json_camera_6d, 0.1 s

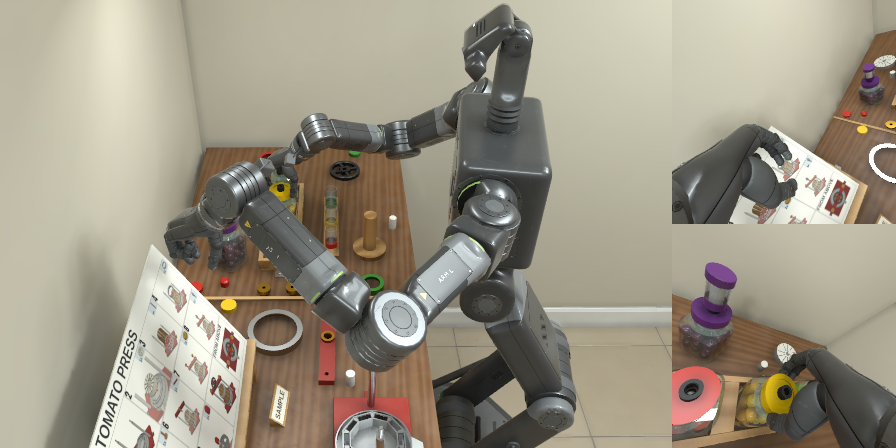R -143 -89 1785, 0 78 63, -89 -30 36, 52, tips 15 14 124, 24 80 126, 6 81 126, -10 42 56, -22 41 51. L -233 61 1200, 0 78 63, 88 30 -37, 26, tips 14 -26 124, 24 -67 125, 6 -67 125, -10 -40 66, -22 -39 60. Base. Camera 1191, 0 -78 -63
{"right": {"position": [-0.143, -0.089, 1.785], "rotation": [-0.464, 0.558, -0.688, -0.886, -0.295, 0.358], "gripper": 0.052, "thumb": [0.015, 0.014, 0.124], "index": [0.024, 0.080, 0.126], "middle": [0.006, 0.081, 0.126], "ring": [-0.010, 0.042, 0.056], "little": [-0.022, 0.041, 0.051]}, "left": {"position": [-0.233, 0.061, 1.200], "rotation": [0.480, -0.552, 0.682, 0.877, 0.302, -0.374], "gripper": 0.026, "thumb": [0.014, -0.026, 0.124], "index": [0.024, -0.067, 0.125], "middle": [0.006, -0.067, 0.125], "ring": [-0.010, -0.040, 0.066], "little": [-0.022, -0.039, 0.060]}, "base": [0.000, 0.000, 0.000]}

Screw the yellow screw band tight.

{"right": {"position": [-0.143, -0.089, 1.784], "rotation": [-0.464, 0.560, -0.687, -0.886, -0.296, 0.357], "gripper": 0.039, "thumb": [0.014, 0.014, 0.124], "index": [0.024, 0.081, 0.126], "middle": [0.006, 0.082, 0.126], "ring": [-0.010, 0.041, 0.057], "little": [-0.021, 0.041, 0.051]}, "left": {"position": [-0.233, 0.061, 1.199], "rotation": [0.480, -0.551, 0.682, 0.877, 0.301, -0.374], "gripper": 0.026, "thumb": [0.015, -0.026, 0.124], "index": [0.024, -0.067, 0.125], "middle": [0.006, -0.067, 0.125], "ring": [-0.010, -0.040, 0.066], "little": [-0.021, -0.039, 0.060]}, "base": [0.000, 0.000, 0.000]}
